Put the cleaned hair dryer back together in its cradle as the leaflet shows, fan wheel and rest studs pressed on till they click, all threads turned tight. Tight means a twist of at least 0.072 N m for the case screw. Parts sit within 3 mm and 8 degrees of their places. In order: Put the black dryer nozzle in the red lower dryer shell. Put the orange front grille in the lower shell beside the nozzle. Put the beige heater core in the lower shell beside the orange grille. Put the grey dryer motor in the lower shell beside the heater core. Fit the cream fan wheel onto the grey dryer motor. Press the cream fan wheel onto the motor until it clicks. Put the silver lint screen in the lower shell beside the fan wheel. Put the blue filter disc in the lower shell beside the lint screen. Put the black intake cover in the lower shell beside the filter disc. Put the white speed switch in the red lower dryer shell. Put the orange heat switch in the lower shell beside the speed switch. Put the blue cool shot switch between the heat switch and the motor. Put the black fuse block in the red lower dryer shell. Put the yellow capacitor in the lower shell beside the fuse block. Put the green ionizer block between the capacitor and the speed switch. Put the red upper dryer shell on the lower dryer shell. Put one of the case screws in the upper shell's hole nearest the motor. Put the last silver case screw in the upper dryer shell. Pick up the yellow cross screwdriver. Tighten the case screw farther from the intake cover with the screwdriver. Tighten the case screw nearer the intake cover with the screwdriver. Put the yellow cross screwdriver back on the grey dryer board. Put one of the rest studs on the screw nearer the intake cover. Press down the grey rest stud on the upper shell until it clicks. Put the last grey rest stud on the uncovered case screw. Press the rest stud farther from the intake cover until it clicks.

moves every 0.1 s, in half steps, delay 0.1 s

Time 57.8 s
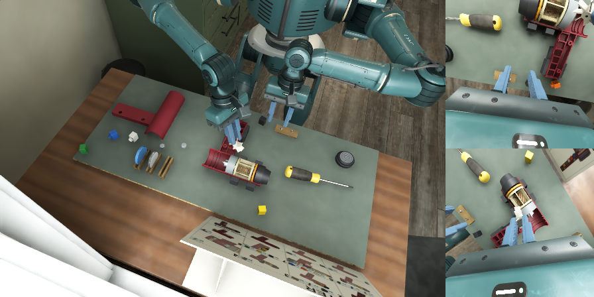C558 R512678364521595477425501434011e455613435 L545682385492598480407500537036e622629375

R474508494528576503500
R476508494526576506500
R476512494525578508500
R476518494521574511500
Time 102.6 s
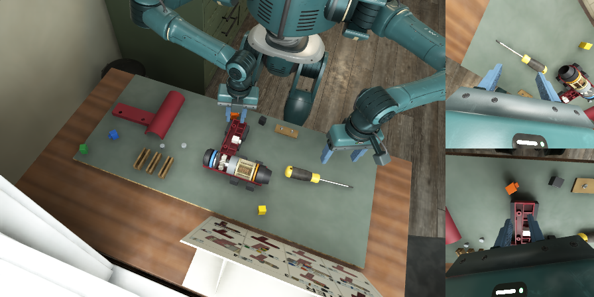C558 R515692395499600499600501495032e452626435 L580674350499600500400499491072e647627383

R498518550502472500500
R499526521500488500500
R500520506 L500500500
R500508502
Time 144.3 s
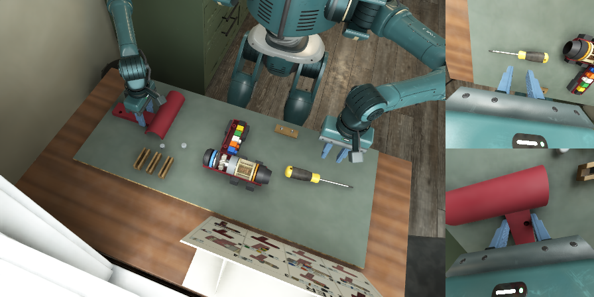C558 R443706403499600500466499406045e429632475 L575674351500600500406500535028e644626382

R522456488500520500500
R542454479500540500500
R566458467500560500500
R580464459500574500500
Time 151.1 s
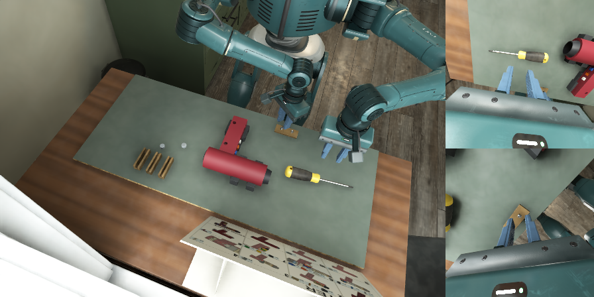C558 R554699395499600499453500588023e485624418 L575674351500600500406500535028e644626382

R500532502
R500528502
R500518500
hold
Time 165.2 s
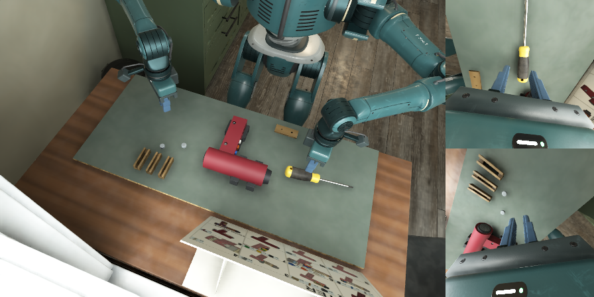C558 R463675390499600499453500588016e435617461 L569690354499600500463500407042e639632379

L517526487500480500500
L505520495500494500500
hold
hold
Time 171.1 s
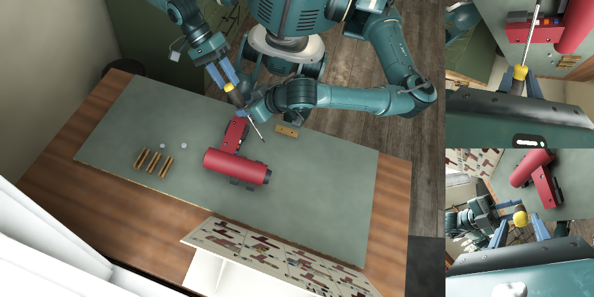C558 R510655392555571455446571545048e430623473 L518668386449575542436499423027e619641375

R521526484
R512514491
hold
hold
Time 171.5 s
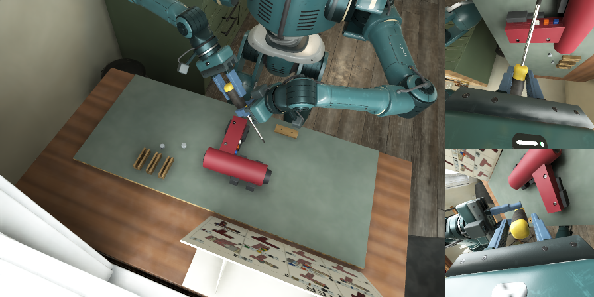C558 R514661388554570454446571545048e431624468 L518668386449575542436499423027e619641375

R500500500500500500474
hold
R500500500
hold
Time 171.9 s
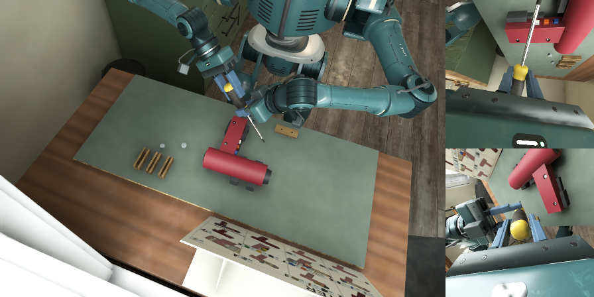C558 R514661388554570454446571545034e431624467 L518668386449575542436499423027e619641375

hold
hold
hold
R500498500500500500490
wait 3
R500500500
hold
hold
L500500500500500500533
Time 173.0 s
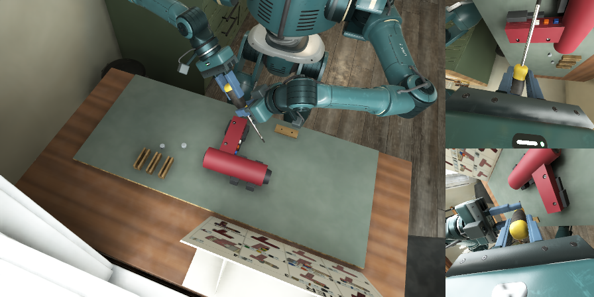C558 R514661388554571454446571545029e431624467 L518668386449575542436499423027e619641375

hold
hold
hold
hold
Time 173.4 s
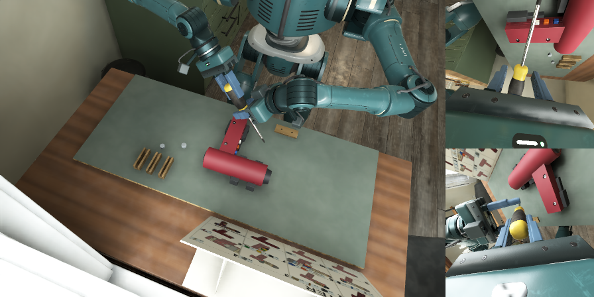C558 R514661388554571454446571545029e431624467 L518668386449575542436499423055e619641375

hold
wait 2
L509488494
L519472485
L532452473
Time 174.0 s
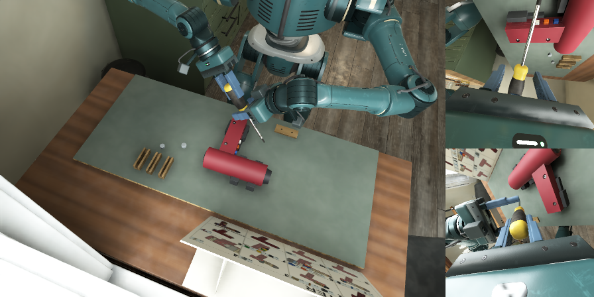C558 R514661388554571454446571545029e431624468 L518668386449575542436499423060e619640375

R500500500499498502500 L543440464503498497500
R500498500494490508500 L540444461514486488500
R500498500488478518500 L527460466525472477500
R500498502480464528500 L508486475532458465500
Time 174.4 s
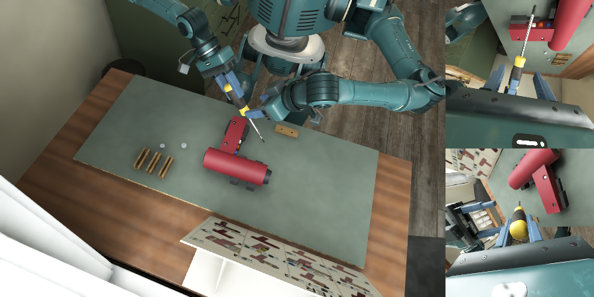C558 R514661388553571454443570542029e431624467 L526657379449575542440504420060e623635375

R500496502473452538500e509484485 L496508483539450457500
R500496502470444543500 L488520486540446455500e470478497
R500496502472440542500 L486520487538444455500
R501494504472438542500 L486518487536444454500
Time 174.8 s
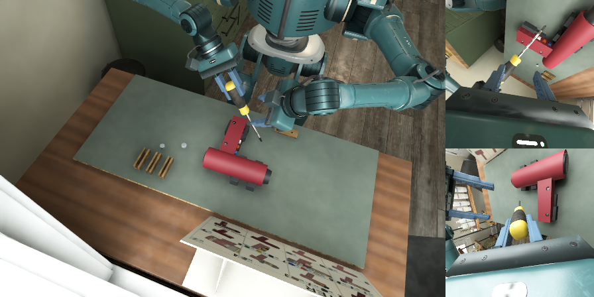C558 R514661389549577458418557508029e433621464 L526656374456577547475540412060e619631374

R501496504473438540500 L488520486536444454500
R500494502473436540500 L488518486533444452500
R500494502475436539500 L488520486533444450500
R501494504476434537500 L488518486531444451500
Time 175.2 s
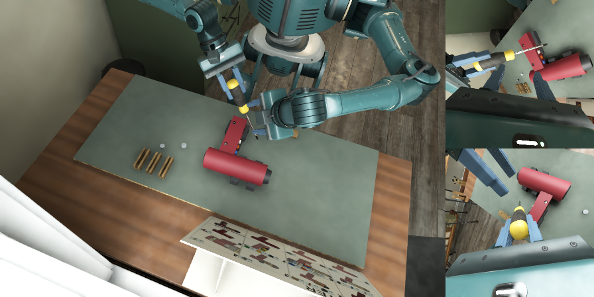C558 R514660389542583464413527460029e435619460 L523660372463578550528561426060e611627374

R501496504478432536500 L486518487528444449500
R500496502480430536500 L486518487528444449500
R500494502482430534500 L488518486526442448500
R500494502484430533500 L488518486524442448500
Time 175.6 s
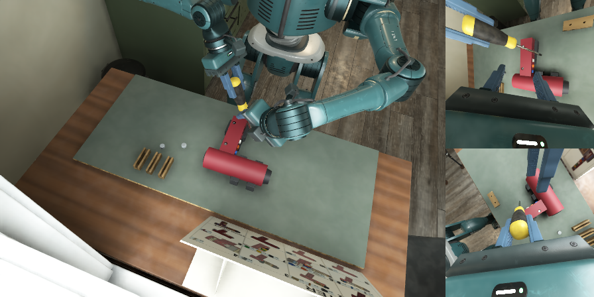C558 R514659390535589470440496420029e438617455 L520664369471579555574554460060e602626375

R501496504483430531500e518488481 L488518486522444447500
R501494504485428531500 L488518486522446447500
R500494502487426530500 L489516488518448450500
R500494502488426528500 L492512492513460462500
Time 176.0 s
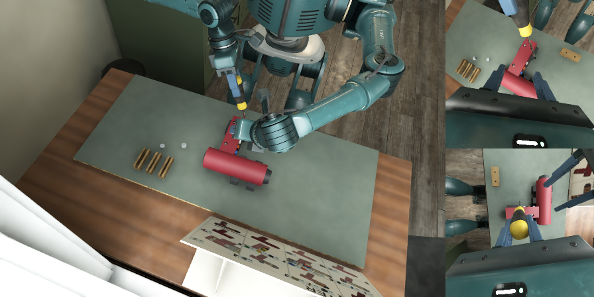C558 R514658391528593476491477403029e441615451 L518668366479579558597523504060e591626377

R501496504490426525500 L494510493510472473500
R501494504492424525500e516492481 L497506497504484484500
R500494502492424525500
R500494502494424524500
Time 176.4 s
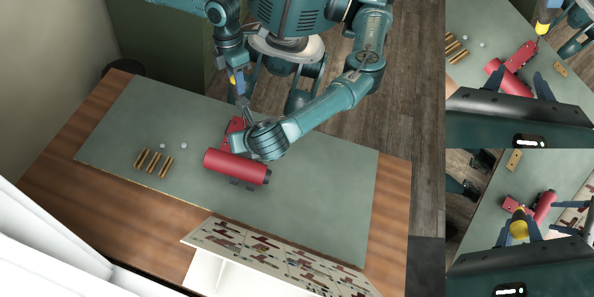C558 R515657391521596481540474412029e444614447 L517670364483579559597501526060e584626379

R500494502495424522500
R501494504497422521500
R501494504499422519500e518492483
R500494502503422518500
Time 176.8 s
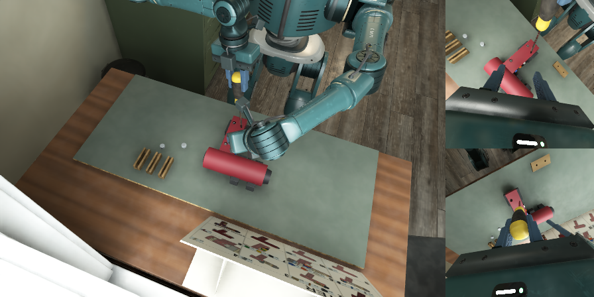C558 R515655392512599488588484455029e448614442 L517670364483579559596500527060e584626379

R499494502504422516500
R501494504504424516500
R500494502503430514500
R500494502504442509500
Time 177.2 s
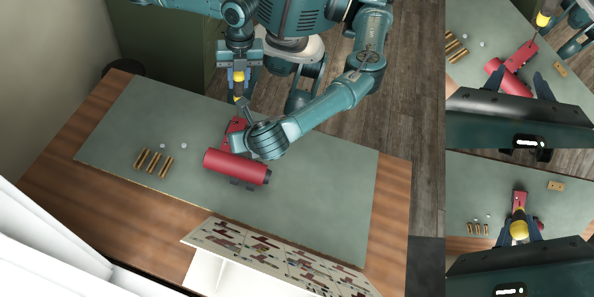C558 R515654392504600496600496509029e452613438 L517670364483579559596500527060e584626379

R500496502504458507500
R500498502503478503500
R500498500500492502500
R500500500500498500500
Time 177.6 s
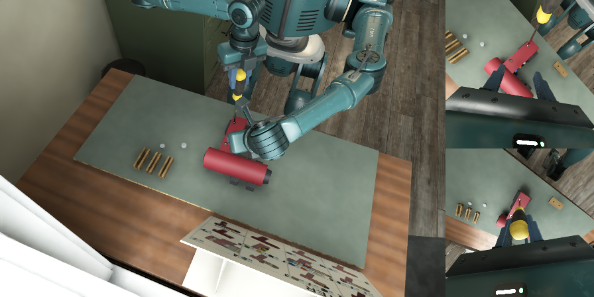C558 R515653393499600499592501540029e455613436 L517670364483579559596500527060e584626379

hold
R500500500
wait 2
R500510500
R500522500502500500500e498504500
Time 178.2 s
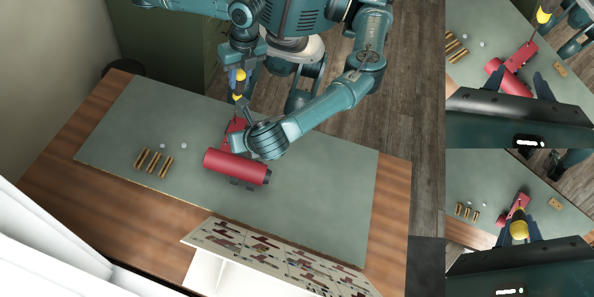C558 R515653393499600499591501541029e455613436 L517670364483579559596500527060e584626379

R498526500
R500522500502502500500
R500514502500510500500
R500508500500526500500
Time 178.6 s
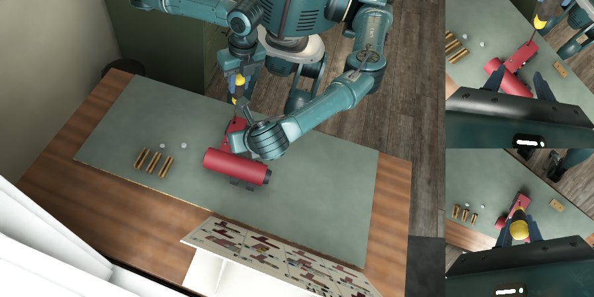C558 R515658393499600500592500539029e454615436 L517670364483579559596500527060e584626379

R500508500500562500500
R500508498500598500500
R500508500500616500500
R498508500500620498500e498482509
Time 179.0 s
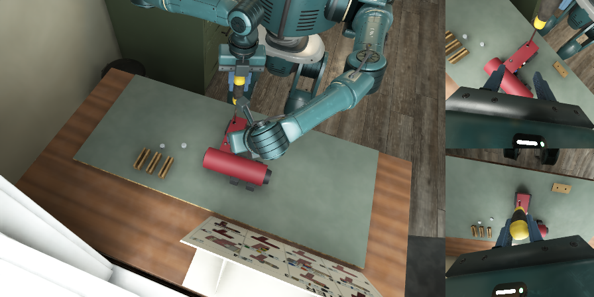C558 R515658393499600500599501489029e454613436 L517670364483579559596500527060e584626379

R498508500500620498500e497480511
R500508500500622500500e500480508
R500508498500622500500e501482506
R500508498500620500500e503482505
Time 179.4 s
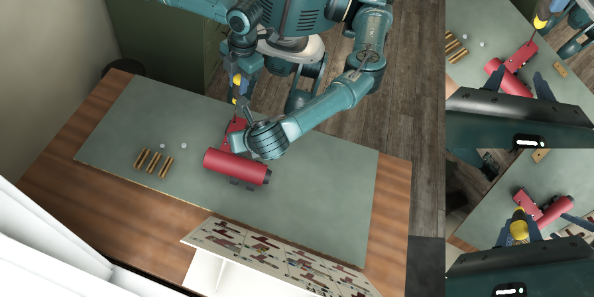C558 R515658393500600499556499417029e454609438 L517670364483579559596500527060e584626379

R500508498500620500500e502480508
R500508500500620500500e504478507
R500508500500620500500e504480507
R500508500500622500500e506478509
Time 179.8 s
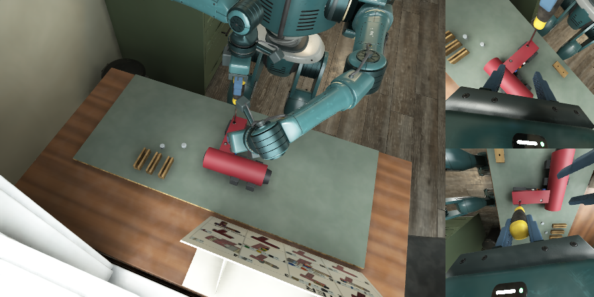C558 R514658393500600499473499404029e455604440 L517670364483579559596500527060e584626379

R500508498500622500500e506478509
R500508498500620500500e508476506
R500508498500620500500e508476508
R500508500498620500500e510474508
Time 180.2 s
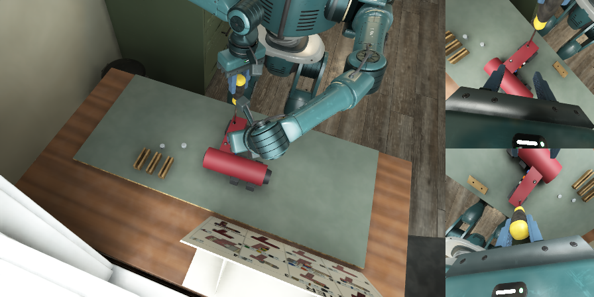C558 R514658393499600499409499459029e456599441 L517670364483579559596500527060e584626379

R500508500498620500500e513474509
R498508499500620500500e513472509
R498508499500620500500
R500508498500620500500
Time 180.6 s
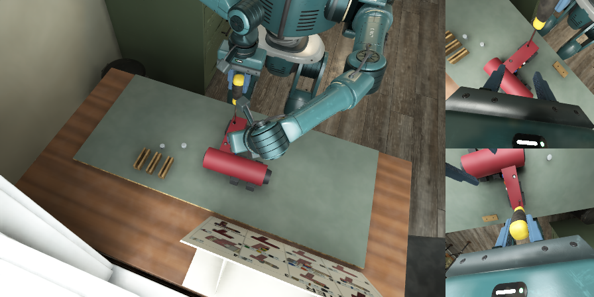C558 R514658393499600499410499543029e459593443 L517670364483579559596500527060e584626379

R500508500500622500500
R500508500500620500500
R500508500500620500500e524466512
R500508500500612500500
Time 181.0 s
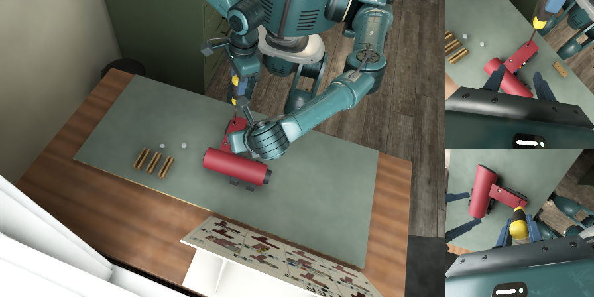C558 R514658393499600499475500597029e462588445 L517670364483579559596500527060e584626379

R500508500500570500500
R500508500500528500500
hold
hold
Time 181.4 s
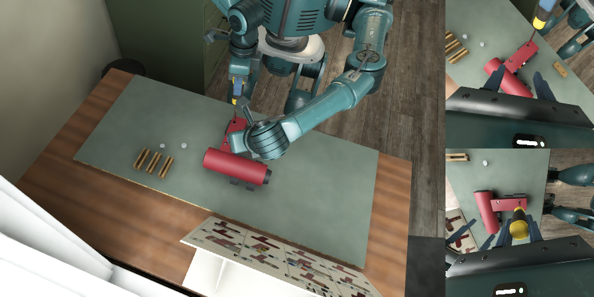C558 R514657393499600500517501598029e466583447 L517670364483579559596500527060e584626379

R500500500
R500494500
R500486500
R500482500500498500500
R500488500500490500500
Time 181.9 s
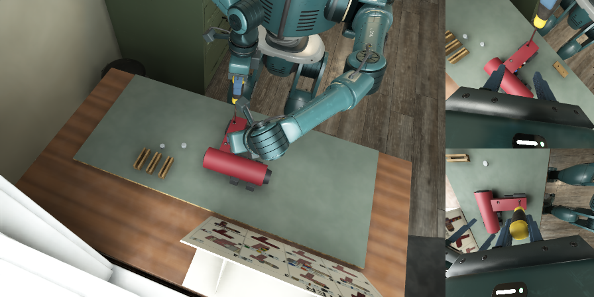C558 R514656393499600500517501598029e466583448 L517670364483579559596500527060e584626379

R500496498500476500500
R500500498500438500500
R500500500500402500500
R500500500500386500500
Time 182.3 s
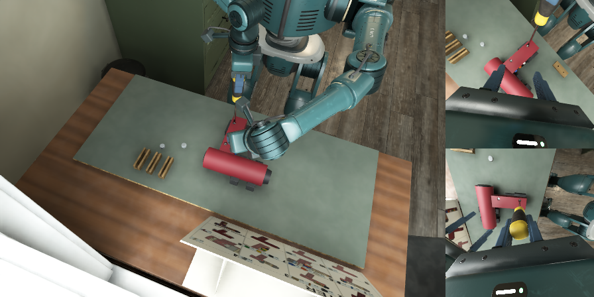C558 R514655393499600500495500600029e464584447 L517670364483579559596500527060e584626379

R500500500500386500500
R500500500498384500500e485526489
R500502500498382500500
R502502500500380500500
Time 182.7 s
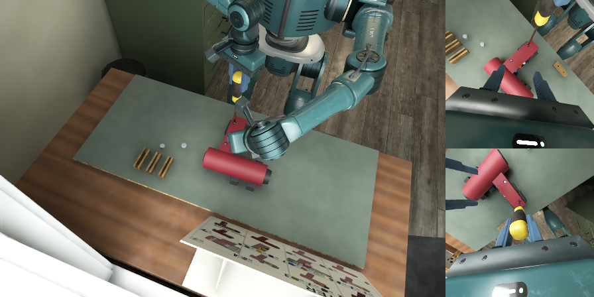C558 R514655393499600499423499564029e460591444 L517670364483579559596500527060e584626379

R500500500500382500500
R500498500500382500500e490524492
R500500502500384500500
R502500500500382500500
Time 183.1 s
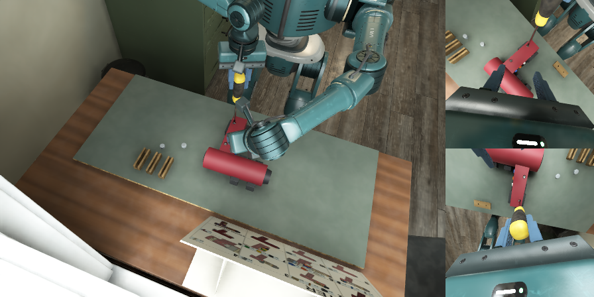C558 R514655393499600499402499482029e457597442 L517670364483579559596500527060e584626379

R500500500500382500500
R500500500500382500500e494522493
R500500500500382500500
R500500500500382500500
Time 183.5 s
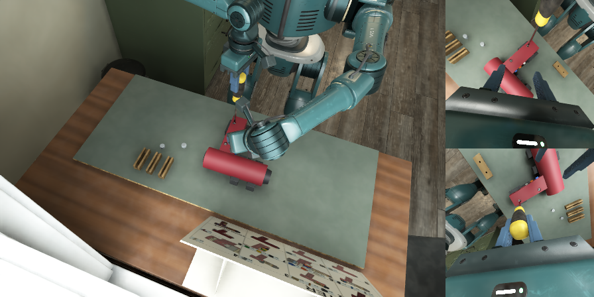C558 R514655393500600499449499414029e455603440 L517670364483579559596500527060e584626379

R500500500500382500500
R500500500500382500500e496518493
R500500500500382500500
R500500500500384500500
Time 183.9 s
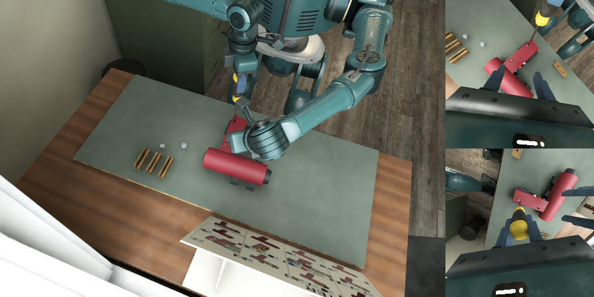C558 R515655393500600499533499405029e454608439 L517670364483579559596500527060e584626379

R500500502500382500500
R500500500500382500500e500516494
R500500500500388500500
R500500500500432500500
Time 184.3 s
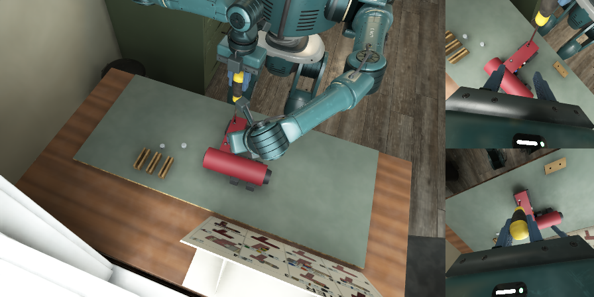C558 R515655393500600500593500463029e454612437 L517670364483579559596500527060e584626379

R500500500500474500500
hold
hold
R500500500500500500500
hold
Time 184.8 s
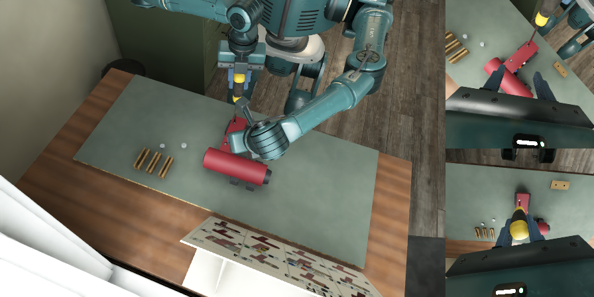C558 R515655393500600500600500493029e454613436 L517670364483579559596500527060e584626379

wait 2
R500506500
R500512500
R500516500
R500516500
R498510500500508502500
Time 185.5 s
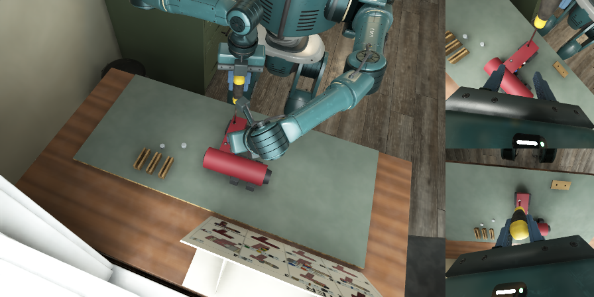C558 R515657393500600500600500493029e454614436 L517670364483579559596500527060e584626379

R500508500500526500500
R498508500500562500500
R498508500500596500500
R500508498500616500500e501482506
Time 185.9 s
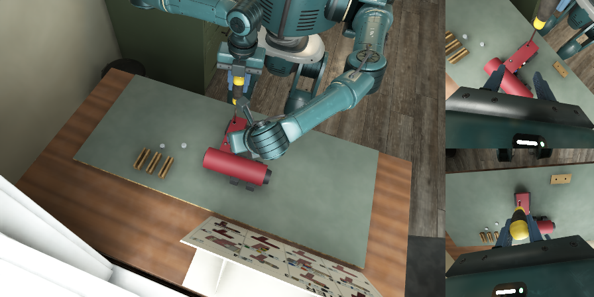C558 R515658393500600500596500472029e454614437 L517670364483579559596500527060e584626379

R500508498500620500500e500478508
R500508500500620500500e500480508
R498508500500618500500e500482508
R498508500500620500500e500482508
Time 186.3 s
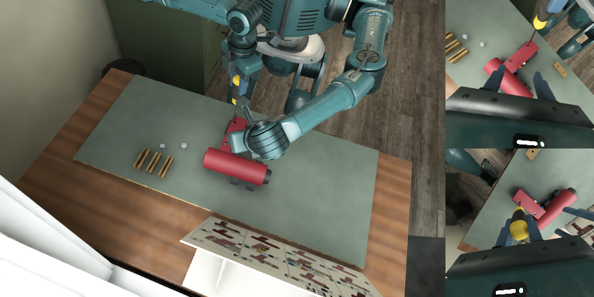C558 R514658393500600499543499410029e454610438 L517670364483579559596500527060e584626379

R498508499500622500500e502480508
R500508500500620500500e504478507
R500508500500620500500
R500508500498618500500
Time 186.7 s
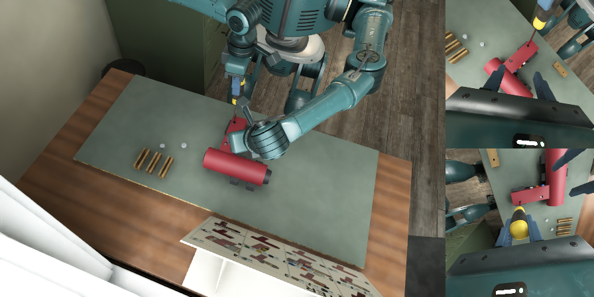C558 R514658393500600499469499405029e454605440 L517670364483579559596500527060e584626379

R500508498498618500500
R500508498500618500500
R500508498500620500500e512472507
R500508498498620500500e513468509
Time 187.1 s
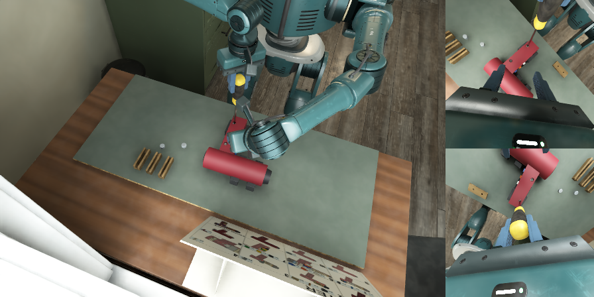C558 R514658393499600498408499461029e456601441 L517670364483579559596500527060e584626379

R500508498498620500500e515470509
R500508498498618500500
R500508498500618500500
R500508498500620500500
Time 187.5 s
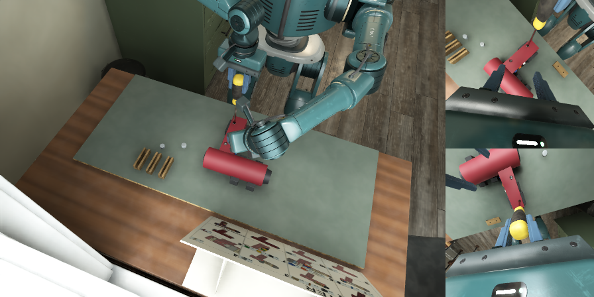C558 R514658393498600499416499554029e459594443 L517670364483579559596500527060e584626379

R500506498500620500500
R500506498498618500500e521466511
R498506499498612500500
R498500499498572500500
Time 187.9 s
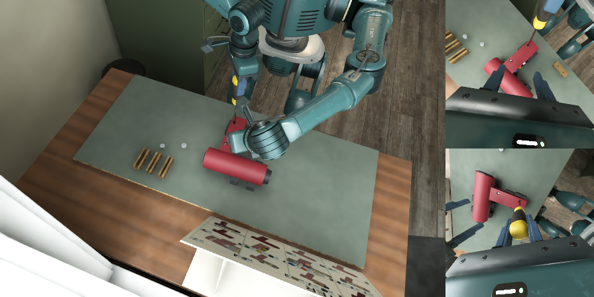C558 R514658393498600499486500599029e462588445 L517670364483579559596500527060e584626379

R500492498
R500484498
R500482500500498502500
R500488500500490500500
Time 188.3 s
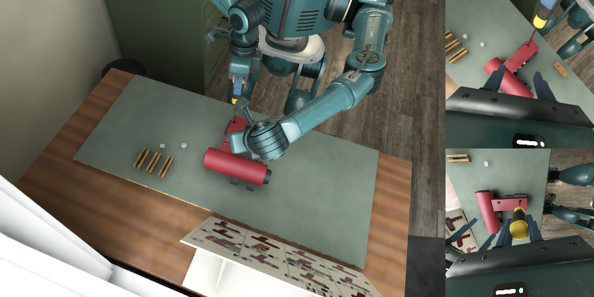C558 R514656393498600499517501598029e464585446 L517670364483579559596500527060e584626379

R500496500500476500500
R500500500500440500500
R500502500500404502500
R500502500500388502500
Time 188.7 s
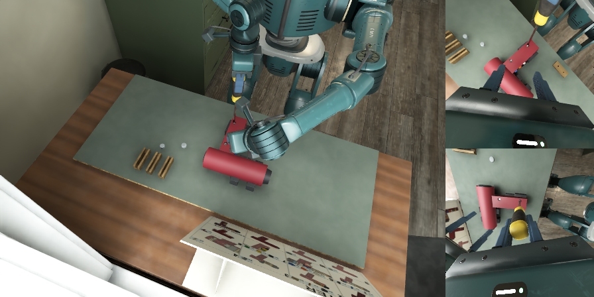C558 R514655393498600499504501600029e463587446 L517670364483579559596500527060e584626379

R500500502502384500500
R500500502502382500500e485526491
R500500500500384500500
R500500500500382500500
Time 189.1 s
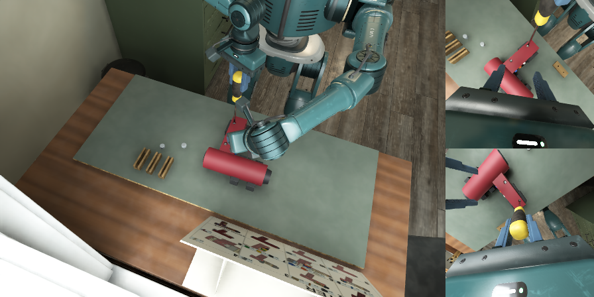C558 R514655393498600499422499563029e459593444 L517670364483579559596500527060e584626379

R500500500500382500500
R500500500500384500500
R500500500500384502500e492520494
R500500500500382500500
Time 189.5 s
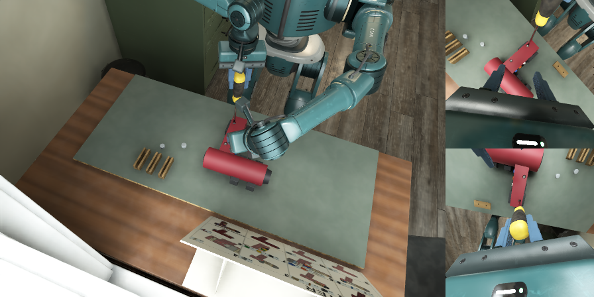C558 R514655393499600498402499482029e456599442 L517670364483579559596500527060e584626379

R500500500500380500500
R500500500500382500500
R500500500500382500500e496520493
R500500500500384500500
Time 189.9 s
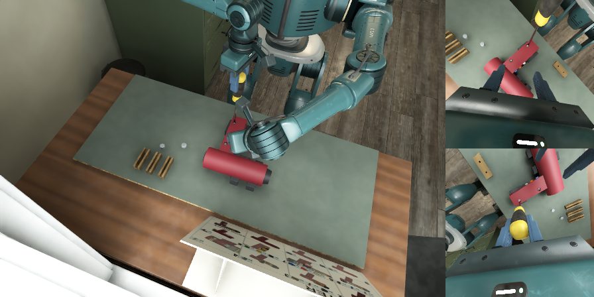C558 R514655393500600498449498414029e455605440 L517670364483579559596500527060e584626379

R500500498500384500500
R500500498500382502500
R500500500500382502500e500518492
R500500500500380500500
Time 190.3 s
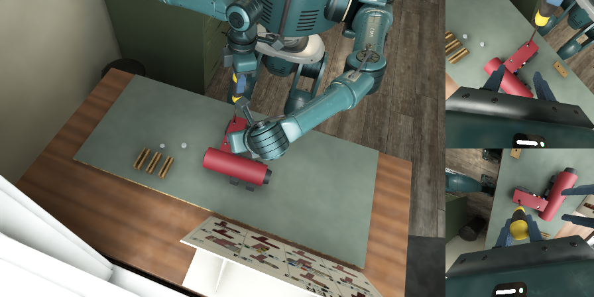C558 R514655393500600499531499405029e454609438 L517670364483579559596500527060e584626379

R500500500500382500500
R500500500500384500500e502514493
R500500500500390502500
R500498500500428502500
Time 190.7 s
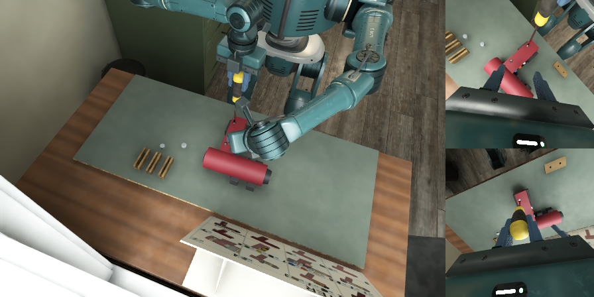C558 R514655393500600500593500462029e454613437 L517670364483579559596500527060e584626379

R500500500500472500500
hold
hold
hold
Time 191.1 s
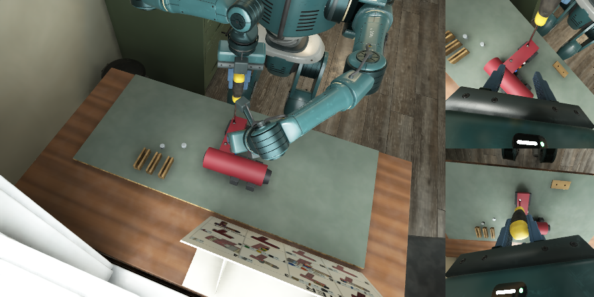C558 R514655393499600500600501493029e454614436 L517670364483579559596500527060e584626379

R502508500
R502516500
R500518502
R498516500
R498510500500510500500
